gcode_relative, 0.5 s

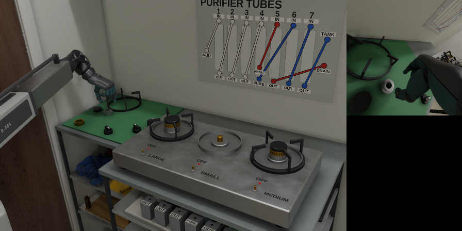R 808 170 86, 0 -1 -100, 51 -86 0, 24, tips 15 17 122, 15 78 123, 6 36 87, -9 31 78, -18 32 70. Base. Camera -216 -939 706, 73 53 -44, 56 -82 -7

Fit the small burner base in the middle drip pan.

G91 G1 X3.3 Y9.5 Z-21.6 A-0.1 B0.2 C-0.4 S24.9
